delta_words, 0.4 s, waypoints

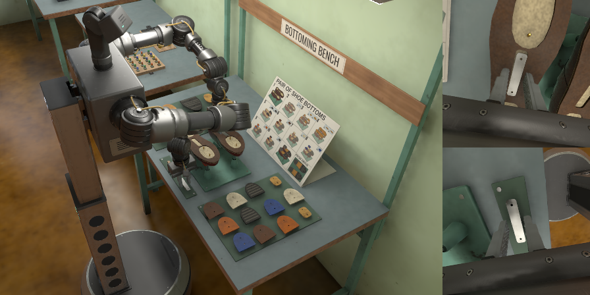R -153 1293 1260, 5 100 2, -87 5 -49, 26. L 10 1173 1463, 12 97 -20, -87 0 -49, 25. Base. Camera 1315, 0 66 75, 100 0 0

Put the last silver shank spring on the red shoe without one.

R down 2 tipaway 0 close 13 L down 1 tipaway 0 open 35 B500500500
